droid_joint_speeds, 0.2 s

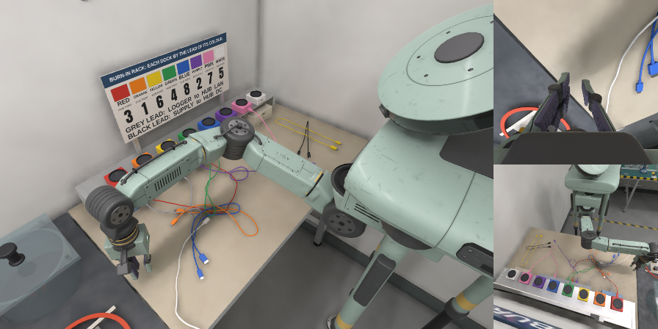R joints -7 109 -88 86 109 -93 132, 565 440 903, 0 1 -100, -61 -80 -1, 21. Torso joints 581. Base. Camera 123 525 1582, 49 -56 -67, -76 -66 -1

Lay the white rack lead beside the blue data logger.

[-0.05, 0.04, 0.15, 0.33, 0.08, -0.05, 0.07, 0.75, 0.001, 0.000, 0.000, 0.00]
